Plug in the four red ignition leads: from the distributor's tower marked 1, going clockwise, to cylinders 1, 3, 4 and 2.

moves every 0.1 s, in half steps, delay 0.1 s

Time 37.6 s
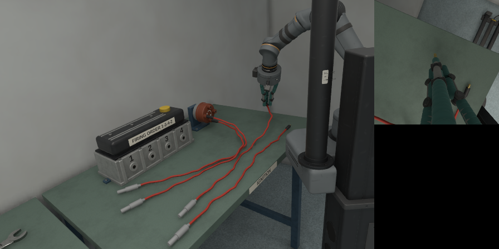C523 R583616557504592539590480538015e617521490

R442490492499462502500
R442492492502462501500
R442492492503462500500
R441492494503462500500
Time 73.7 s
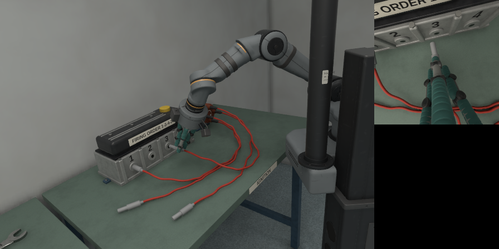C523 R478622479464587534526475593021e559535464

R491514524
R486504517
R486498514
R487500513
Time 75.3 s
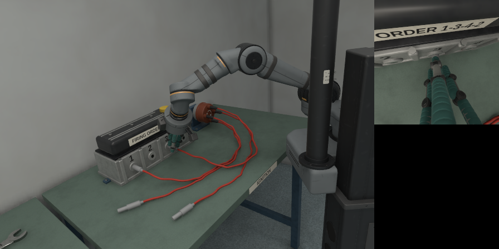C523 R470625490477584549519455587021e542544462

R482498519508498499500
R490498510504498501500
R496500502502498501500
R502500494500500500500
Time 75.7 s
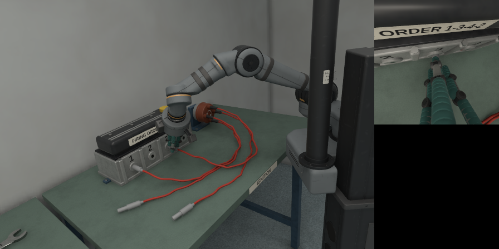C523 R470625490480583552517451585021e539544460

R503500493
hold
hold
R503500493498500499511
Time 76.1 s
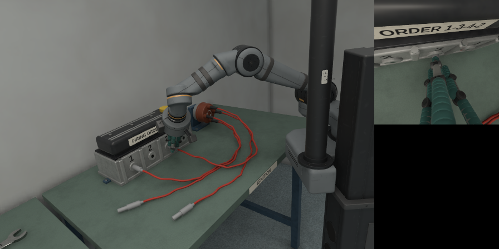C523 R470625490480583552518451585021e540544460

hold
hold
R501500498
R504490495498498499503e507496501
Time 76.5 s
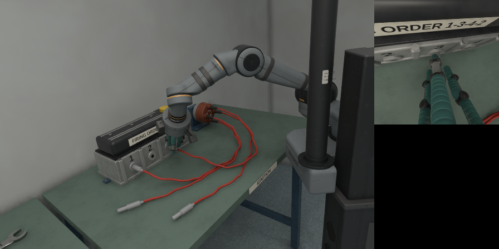C523 R470625489480583552517451585032e540544460

R508472483496492499500e522484502
R512458466491482498500
R515456456488474496500
R514468447487468494500
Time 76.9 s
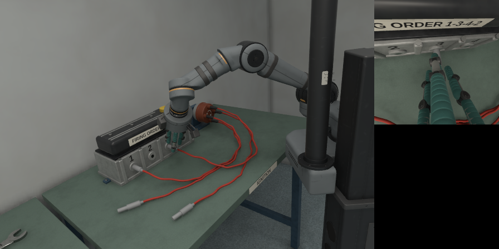C523 R472620485477585547511454588035e544540460

R512482440484466495500
R513492436485466493500
R513496433487466494500
R512500430488466496500
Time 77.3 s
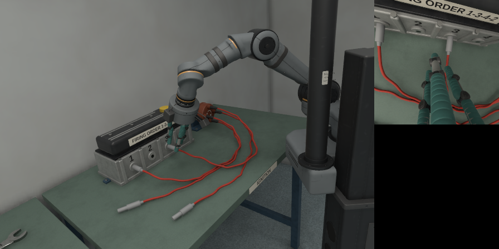C523 R475615472471590531486464592035e552533460

R512500430489464494500
R514502429491464495500
R512502428491464498500
R515502427491464498500
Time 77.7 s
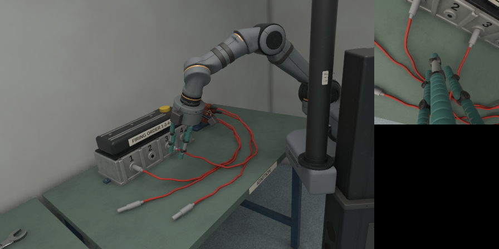C523 R477615457467593516461471587035e556530459

R515504427493462499500
R514508429492462504500
R515510430492464504500
R517512431491466505500
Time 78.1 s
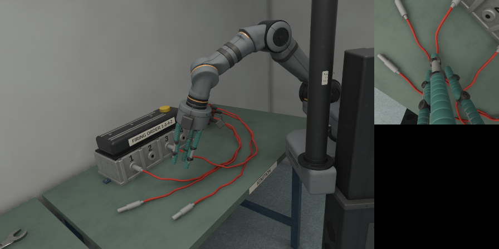C523 R480616440464593501437475574035e560528457

R514516432491464508500
R514518434489464507500
R514518434489466507500
R512520440487466507500
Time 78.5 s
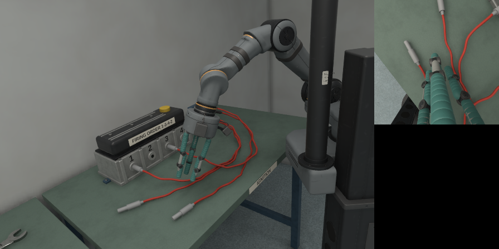C523 R484619425462591485421476556035e562528455

R513520446487470507500
R509516463491478505500
R503508484
hold
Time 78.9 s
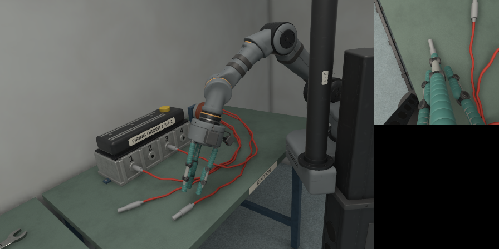C523 R486623414462588470412475540035e563530455

R500498500
hold
R497510497500500500495
R491530495
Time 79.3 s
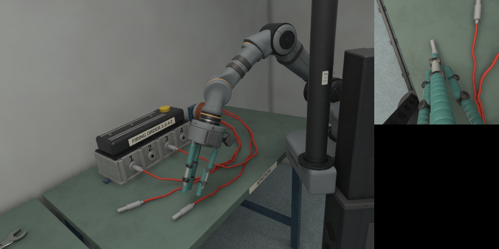C523 R486623413462587469411475539035e562530455

R488542493497498500500
R489544491
R491536492
R492526494
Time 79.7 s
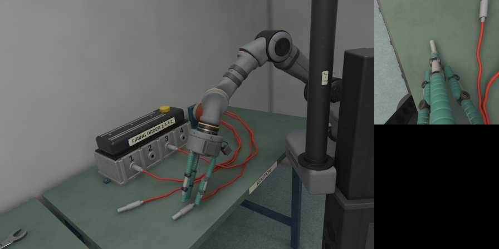C523 R484631412463587468411476538034e558536453

R497516497
hold
R500500500
hold
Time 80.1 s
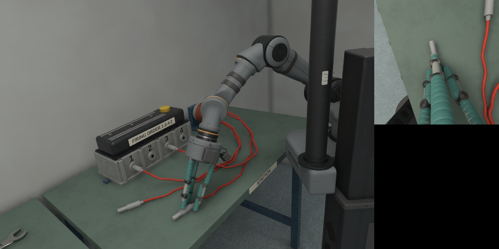C523 R483635411462587468411476538030e557538452

R500500500500500500470
hold
hold
hold
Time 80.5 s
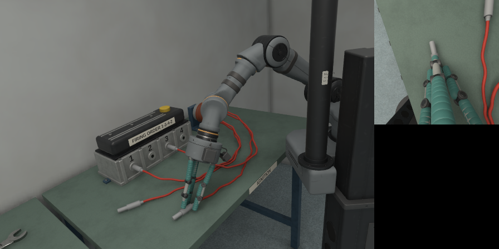C523 R483635411462587468411476539023e557538452

hold
hold
hold
hold
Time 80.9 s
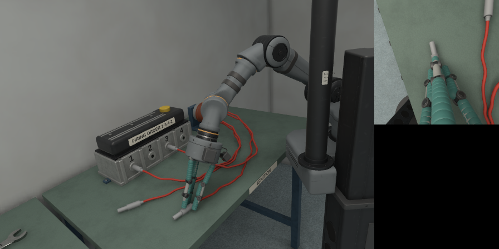C523 R483635411462587468411476539021e557538452

hold
hold
R498482509503508497500
R498462519504518495500
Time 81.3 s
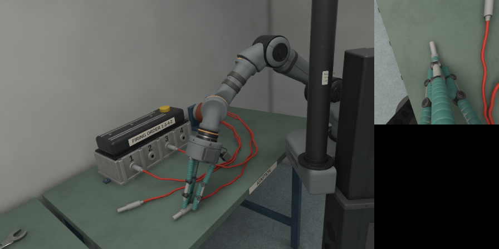C523 R483635411462587468411476539021e557538452

R498448524505526494500
R497446529506532492500
R496452537506536492500e517480501
R496458546505538494500e515484504
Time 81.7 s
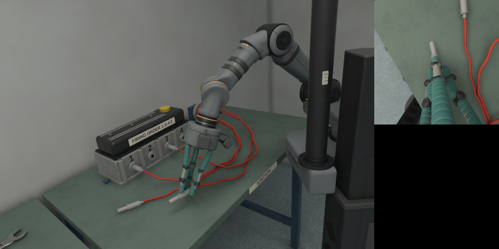C523 R482624417461590479420479556021e559530452

R497468554502538494500e508484509
R496478559502538494500e507490511
R497488562502536494500
R500494564501536496500
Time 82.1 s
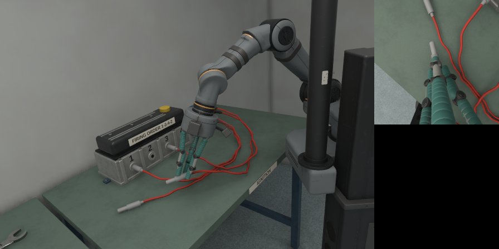C523 R482617429461592492438481576021e561527454

R497496564501536498500
R497498567500538500500
R497498564500538500500
R498498563502536501500
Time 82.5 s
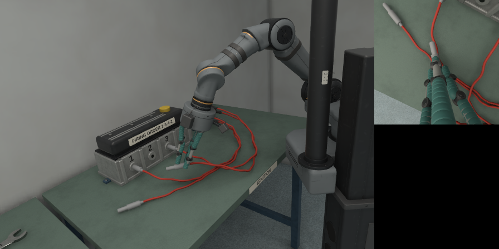C523 R481617444462592503462481591021e562527458

R497498564502536504500
R497500564502536504500
R495500563503536505500
R494502562505536507500
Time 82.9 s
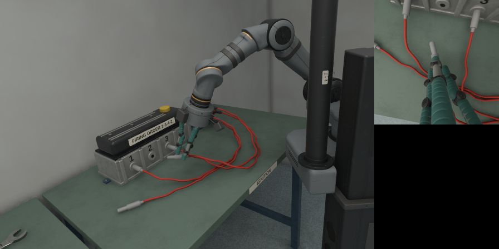C523 R481616458462591514489480597021e563528460

R495502560505536507500
R495500560504536508500
R495502557505534507500
R494502549505528507500
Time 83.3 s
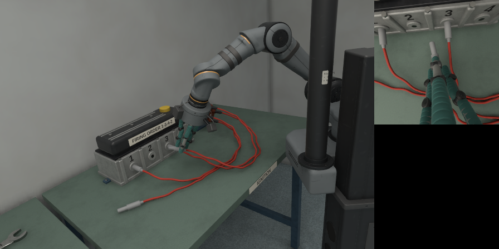C523 R480617471463589527517477596021e562530462

R496500527505518504500
R500500510502506501500
R500500500
hold
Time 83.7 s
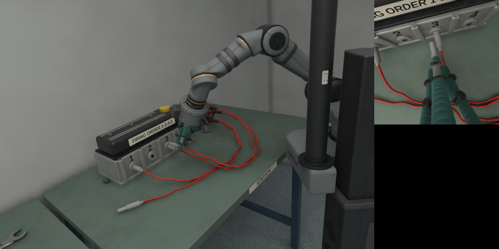C523 R479617477464587533528476593021e560531463

hold
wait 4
R513500516
R528502533
R540502550
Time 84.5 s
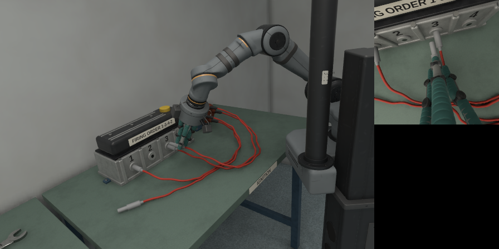C523 R480617478464587533527475593021e561531463

R545502556
R545506559
R542514557500502497500
R530526549
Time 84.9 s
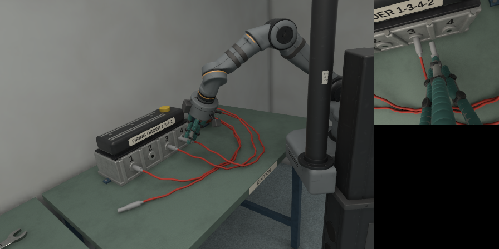C523 R489618489464587533527476593021e569528469

R516536544
R504530534
R493514525
R488506518
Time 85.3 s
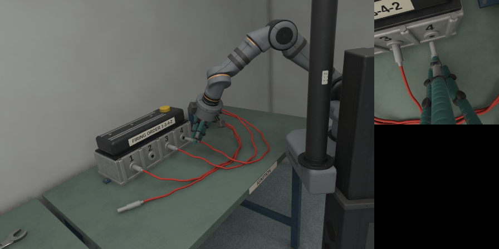C523 R494624499465588533528476593021e571530474

R484502513
R486500512502500501500
R487498510
R486502514
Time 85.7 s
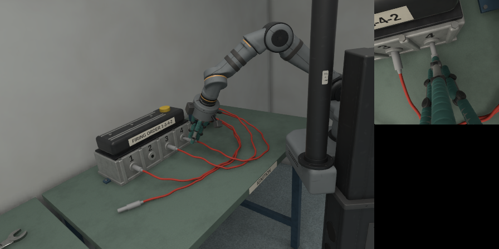C523 R491625502465587534528475593021e568531475

R487502513503500497500
R486502514508500496500
R479502519512500494500
R481502521515500494500
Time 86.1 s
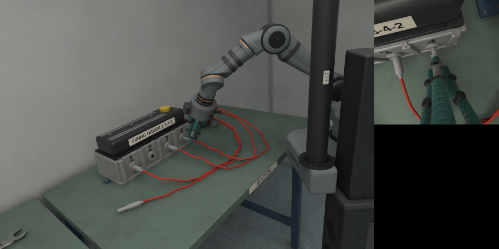C523 R489625504467587536528473592021e565532475

R478500524516500493500
R473500527516498493500
R469500532515498494500
R467500535517498495500
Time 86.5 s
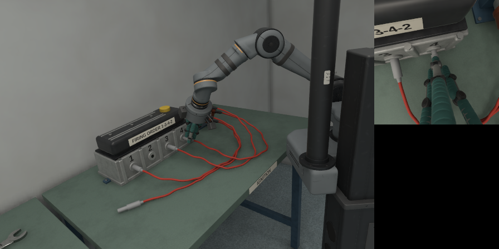C523 R487625505474586544525462589021e559535473

R468500533517498495500
R473500530515498497500
R476498527514498498500
R482500519510498500500
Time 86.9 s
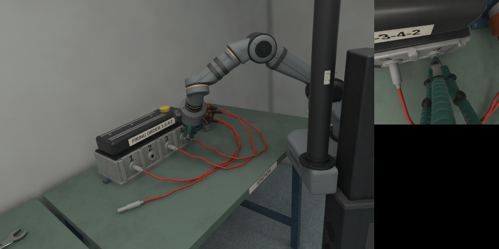C523 R486625506481584551522453586021e552538471

R488500511504498501500
R495500503502498501500
R501502496500498500500
R502502494
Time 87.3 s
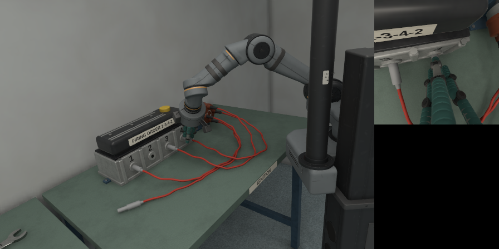C523 R486625506482583553521451585021e551538470

hold
R504502495498500499500
hold
R502502494498500499511
hold
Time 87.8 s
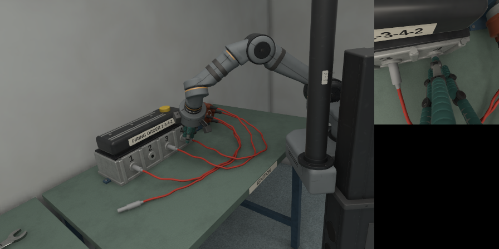C523 R486625506482583553521451584020e552537469

hold
R501500498498500499500
R501496498498500499503
R504480488497496500500
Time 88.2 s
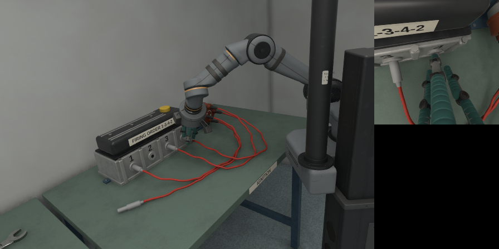C523 R486625505482583552521451585032e552537469

R507462472496490499500
R500454452490482497500
R486456435484472497500
R471474425483468496500
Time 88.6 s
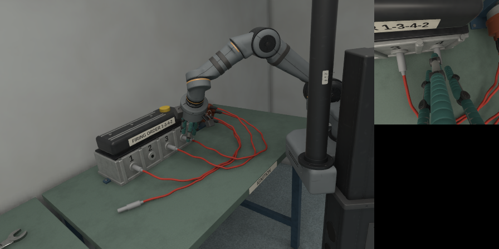C523 R486618499479586547513455588035e556532468

R460492419484466495500
R452500416485466496500
R450500416487466497500
R451500414488466496500e471516482
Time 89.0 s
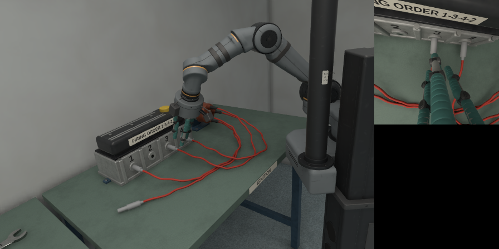C523 R478615482472591530489466593035e555530466

R451500411490464497500
R449502410492464501500
R449504410492464504500
R451508411492464507500
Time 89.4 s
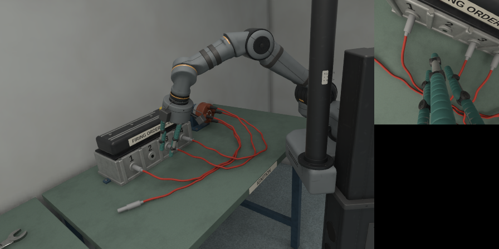C523 R467615462468594515464473589035e548533461

R452510413491464508500
R454516414492466509500
R454518417491466511500
R457522419490466512500
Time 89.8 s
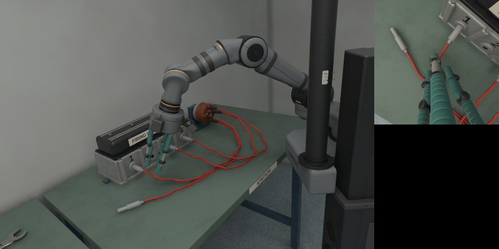C523 R456617443462592500442476578035e541537455

R458522428490468512500
R466520440491474511500
R474518456491480508500
R486510476493488505500
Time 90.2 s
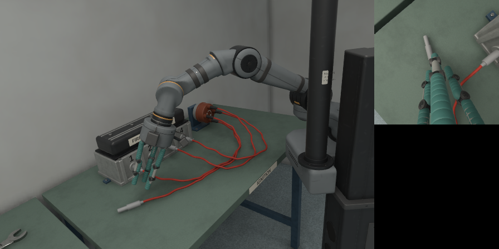C523 R447622427457589485427476564035e535544452

R497502495497496503500
hold
R502500501
hold
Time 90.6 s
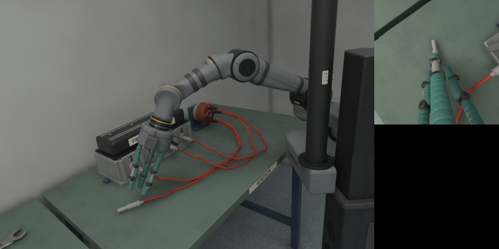C523 R445623424455587480424475561035e534545452

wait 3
R499502502
hold
R500500500
hold
R498510499500502500495
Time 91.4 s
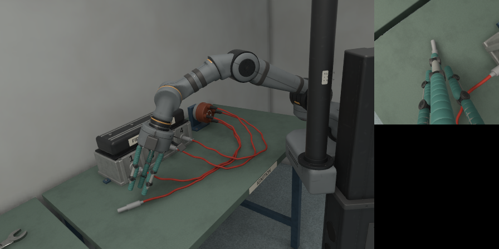C523 R445624424455587480425475561035e534546452

R491530495500504500500
R488542493500504500500
R487542494500504500500
R488536496499504502500
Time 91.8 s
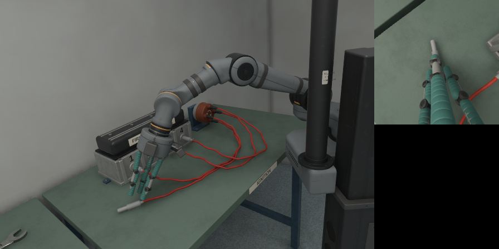C523 R444629423455587481426476563030e532549451

R493526497
R496514499
hold
hold
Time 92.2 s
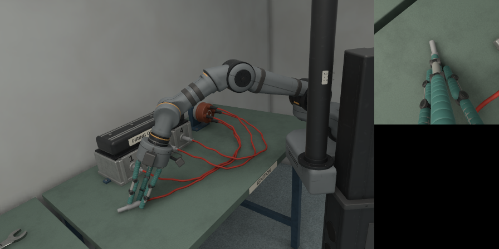C523 R442635422454587481427476564030e530553450

R500500500500500500470
hold
hold
hold
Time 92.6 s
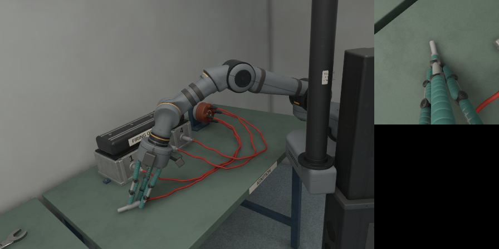C523 R442635422454587481427475564024e530553450

R500502500501500498500
hold
hold
hold
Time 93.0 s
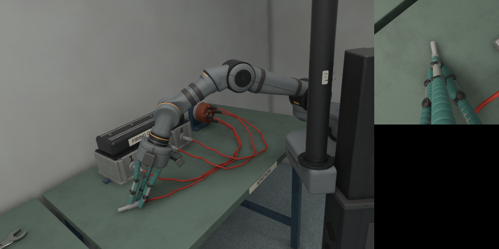C523 R442635422454587481427475564021e530552450

hold
hold
R500488503501508498500
R501474506502516494500
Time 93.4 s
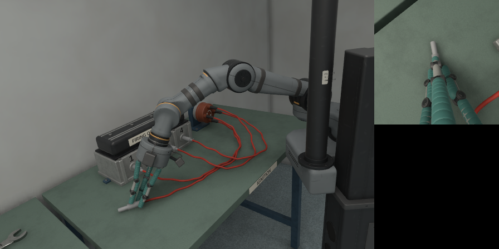C523 R442635422454587481427475564021e530552450

R499466504502524491500
R499466504503532490500
R499466507503534490500
R502468510502534491500
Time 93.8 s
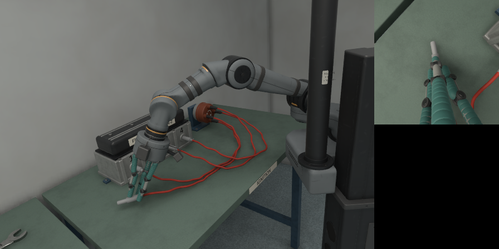C523 R442629423457590490438479576021e529548446

R503470515502536494500
R503472518501536496500
R505476519501536496500
R507480523500536497500
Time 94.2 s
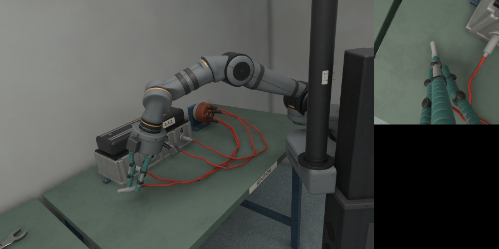C523 R443622427461592502459481589021e528545442

R509482528500536500500
R511486532502534504500
R511492532503534505500e507502498
R511496532503534505500
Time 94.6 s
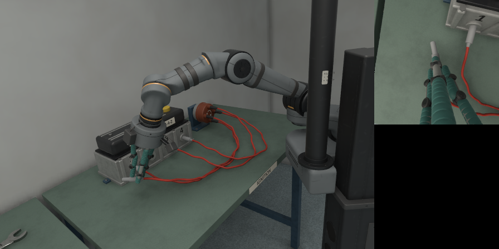C523 R444618433462592513485481597021e528543441

R511498532503536505500
R511498532505534507500
R511498532507534508500
R511500527507532508500
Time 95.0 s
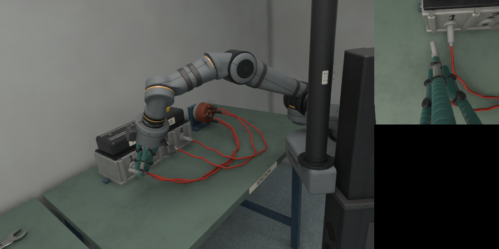C523 R447617440463589525512478597021e530544440

R506500518505520504500
R503500505
hold
hold
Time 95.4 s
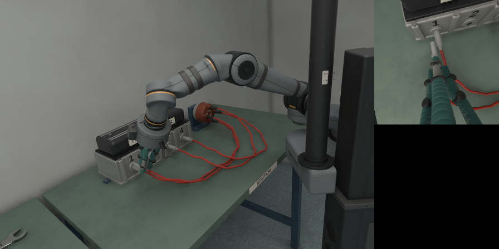C523 R448617444464587534527475593021e530544439

R513500518
R528502538
R540502553499498502500
R546502558
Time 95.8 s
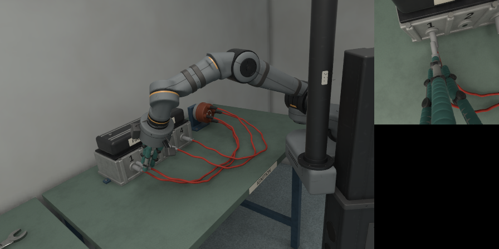C523 R451617447464587534527475593021e533543442

R546508560498498499500
R540516558500496497500
R528528551
R515536543
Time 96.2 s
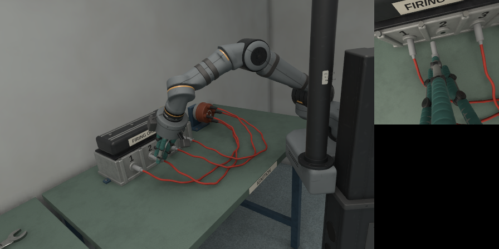C523 R461619460463587532525476594021e543538452

R498528532
R488512524500498500500
R488504518
R487500513
